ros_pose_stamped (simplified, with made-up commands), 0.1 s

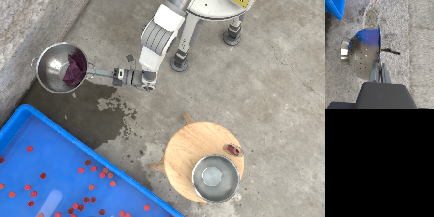R 523 -228 374, 45 -89 11, -5 9 99, 5. Camera 612 201 1438, -12 -9 -99, -57 82 -1
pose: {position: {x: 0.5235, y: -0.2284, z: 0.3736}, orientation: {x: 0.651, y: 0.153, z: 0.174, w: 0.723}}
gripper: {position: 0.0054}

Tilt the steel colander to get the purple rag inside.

pose: {position: {x: 0.5142, y: -0.2223, z: 0.3496}, orientation: {x: 0.704, y: 0.136, z: 0.137, w: 0.684}}
gripper: {position: 0.0000}
